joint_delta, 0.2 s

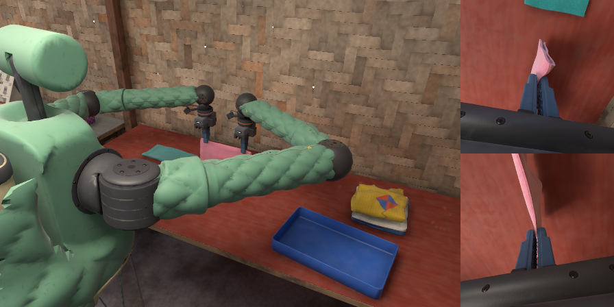R joints 85 42 -87 100 -94 88 -31, 802 -162 941, 0 3 -100, 100 0 0, 4. L joints 80 29 -80 96 82 -94 -25, 802 26 942, -1 -2 -100, 100 -1 -1, 4. Torso joints 650. Base. Camera -353 -722 1644, 77 42 -49, 48 -88 0

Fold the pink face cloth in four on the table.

R499501501474498499473497 L501477500466493503489496 B500500500
